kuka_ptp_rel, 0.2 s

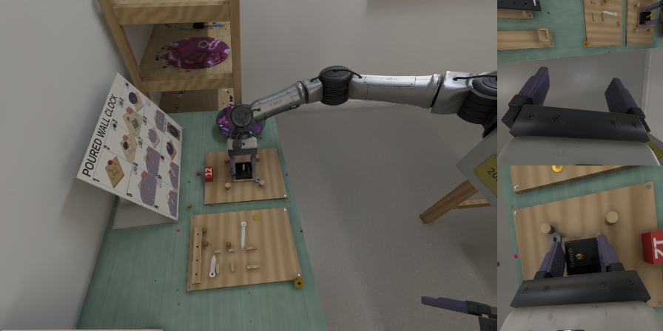R joints 72 44 -80 56 -59 73 -84, 648 -326 38, 5 64 -77, 100 -7 0, 55. L joints 70 52 -46 128 81 -88 -129, 467 191 274, 43 -39 -81, -35 -90 25, 94. Torso joints 342. Base. Camera 719 145 659, -11 -61 -79, -98 18 1

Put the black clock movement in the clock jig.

R: PTP_REL {A1 -0.20, A2 -0.12, A3 0.11, A4 -0.16, A5 0.16, A6 -0.01, A7 -0.14}
R: GRIP(44.7)
